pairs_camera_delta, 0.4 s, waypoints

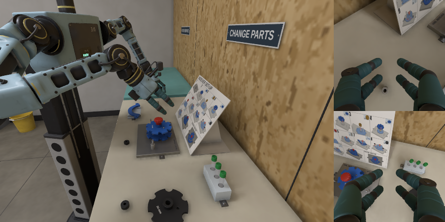R -8 -20 594, 61 56 56, 40 39 -83, 24, tips 19 -20 131, 19 20 131, -19 20 131, -19 -20 131. L -42 -130 1232, 51 86 1, -60 36 -71, 27, tips 19 22 131, 19 -22 131, -19 -22 131, -19 21 131. Base. Camera 1378, -1 -90 -44

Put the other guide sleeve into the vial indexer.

R: position x=+20 y=+75 z=-44 rotation rx=+0.4 ry=+18.4 rz=+9.3 index index_x=+0 index_y=+0 index_z=+0 middle middle_x=+0 middle_y=-1 middle_z=+0 ring ring_x=+0 ring_y=-1 ring_z=+0 | L: position x=-28 y=+20 z=+53 rotation rx=+0.2 ry=+3.3 rz=+2.1 grip=+1 thumb thumb_x=+0 thumb_y=+0 thumb_z=+0 index index_x=+0 index_y=+0 index_z=+0 middle middle_x=+0 middle_y=+0 middle_z=+0 ring ring_x=+0 ring_y=+0 ring_z=+0 | base forward=+0 left=+0 turn_left=+0.0
